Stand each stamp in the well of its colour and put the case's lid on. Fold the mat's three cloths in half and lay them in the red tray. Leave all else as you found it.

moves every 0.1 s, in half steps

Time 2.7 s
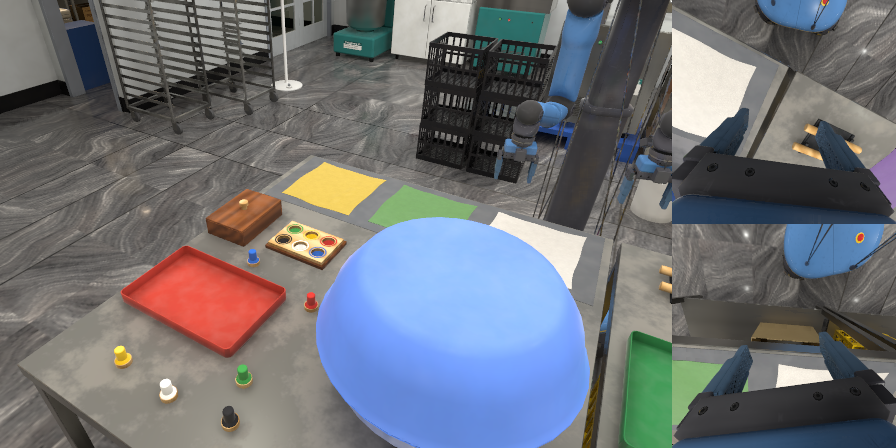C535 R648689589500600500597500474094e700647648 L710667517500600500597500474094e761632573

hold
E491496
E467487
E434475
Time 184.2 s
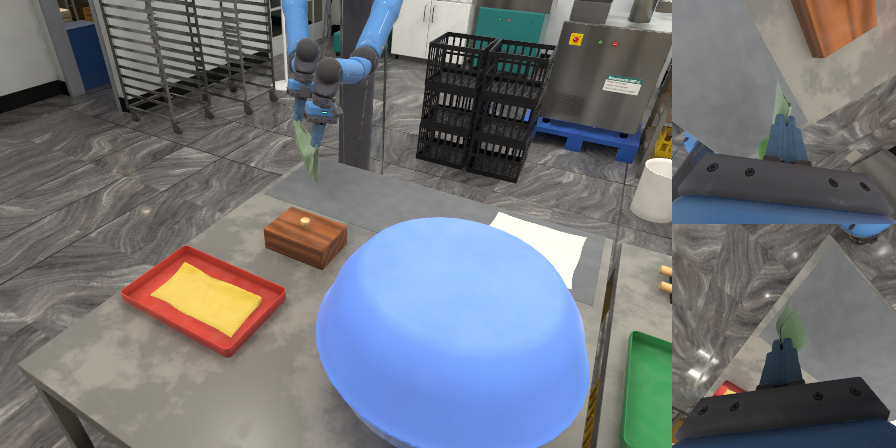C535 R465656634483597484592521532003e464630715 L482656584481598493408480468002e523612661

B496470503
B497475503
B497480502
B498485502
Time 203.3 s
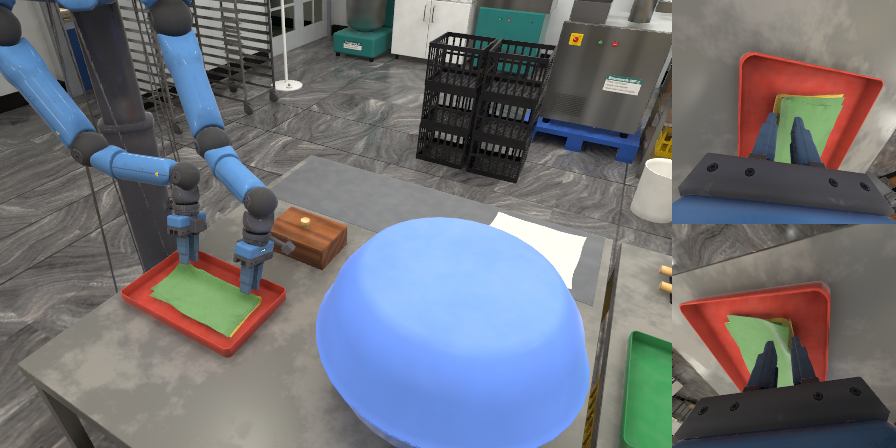C535 R401698492498593462548534581022e328642544 L446699465483594471452466419022e413640550

R507452518502500498500 L507450516502500498500
R504444510506500496506 L506444510506500496510
R500436500510500494500 L500436502510500496500
R496432490510500494508 L494432490512500494508
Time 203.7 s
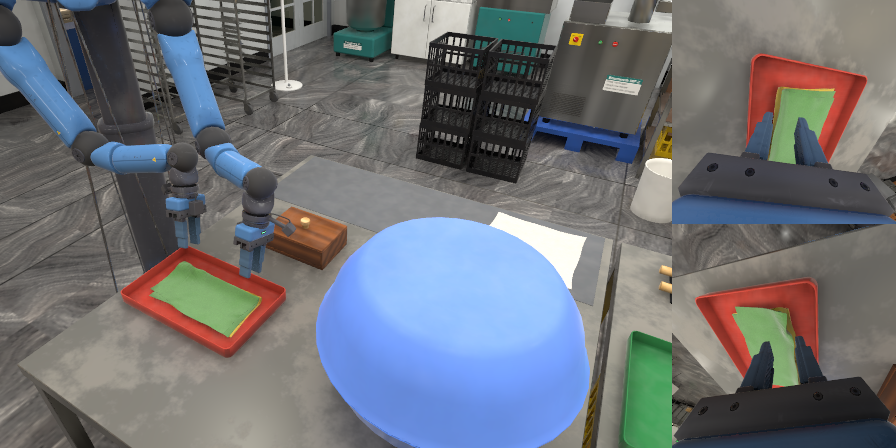C535 R402686495500594466549529582032e329641544 L447687468485596474452470418032e413640550

R491432480510500494500 L491432478512500492500
R489450480510500494500 L489448480508500494500
R494478490 L494476490504500498500
hold
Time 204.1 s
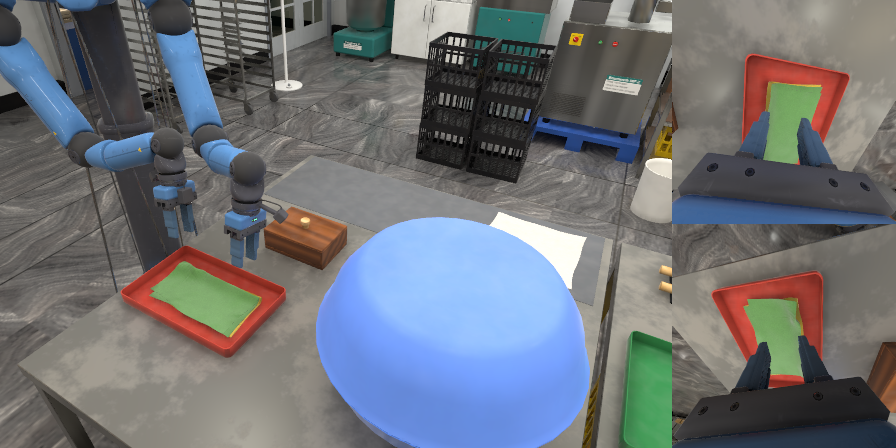C535 R400675491504596472550522584040e329640541 L445676464489597480451477416040e413636544

hold
hold
hold
R482500489500494502500 L486500502500494500500
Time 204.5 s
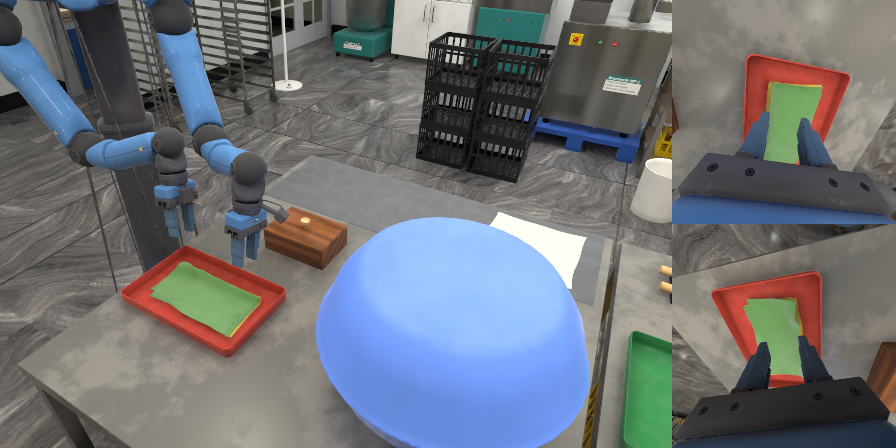C535 R401675491504596472549522584040e329640541 L445676464489597481451478416040e413635544

R465500477502488504505 L470500501502486500504
R449502466504480504500 L454500502502480500500
R437502458504474504509 L442500504502474498508
R427502454504470506500 L432502506504470498500
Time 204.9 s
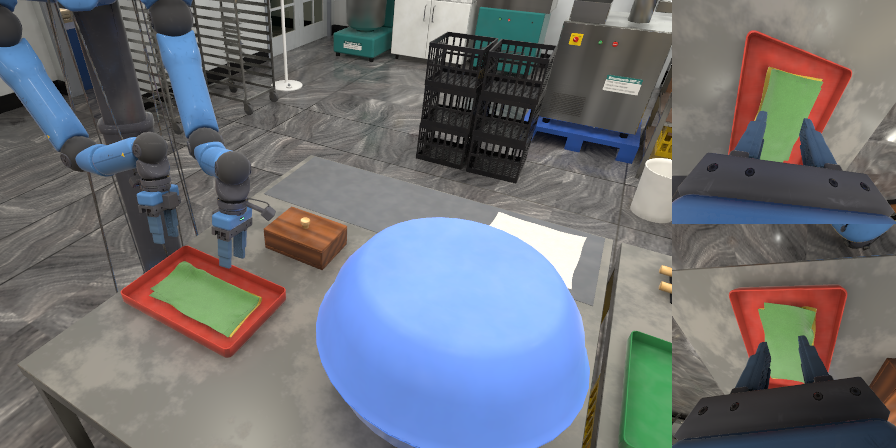C535 R390676484505597475536522591040e322643539 L436676465492598481464479409048e408639546

R420502449504468506512 L426500506504468500504
R418504445504468506500 L426500508504466500500
R420502445504468508504 L428502508504464500504
R420502445504468508500 L428502506504464500500
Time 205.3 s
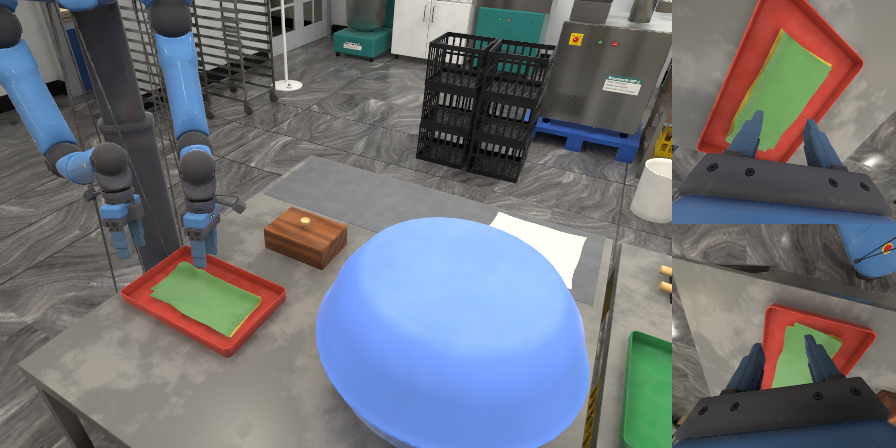C535 R375676474506598479515520597056e313646535 L422676466497598482485482403056e399644550

R420502447504466508504 L426502506504466500504
R420504447504466508500 L426502508504468500500
R424502449506470506503 L430502506504468500500
R431502456504474506500 L440502506504472500500
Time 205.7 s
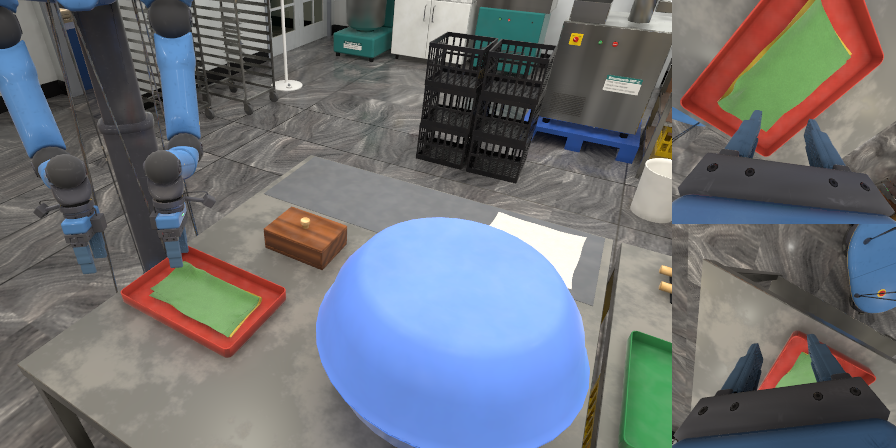C535 R355677460505599484486516598063e307647530 L404677468502599485514485402060e391645551

R443502462502476506500 L450500504502476500504
R459500473502482504500 L462500505502482500500
R473498481502488502500 L474500503502488502500
R486500492 L488500502500494502500
